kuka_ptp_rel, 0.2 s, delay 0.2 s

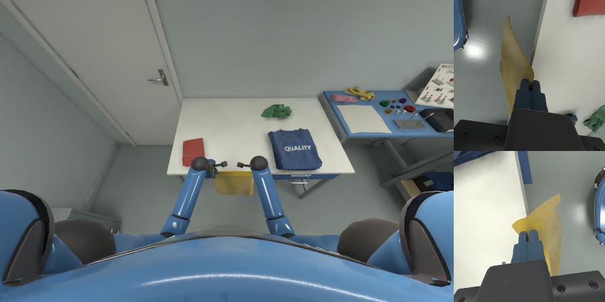R joints -13 -3 106 -12 -87 103, 471 -170 965, 29 -14 -95, -96 -1 -30, 3. L joints -17 -3 105 7 -82 106, 468 68 965, 29 -21 -93, 96 1 29, 4. Torso joints 845. Base. Head 0 57. Camera 100 0 1757, 54 0 -84, 0 -100 0

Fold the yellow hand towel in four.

R: PTP_REL {A1 0.09, A2 0.40, A3 -1.89, A4 0.16, A5 0.76, A6 0.09}
R: GRIP(0.0)
L: PTP_REL {A1 0.35, A2 0.50, A3 -1.99, A4 0.40, A5 0.53, A6 -0.40}
L: GRIP(1.0)
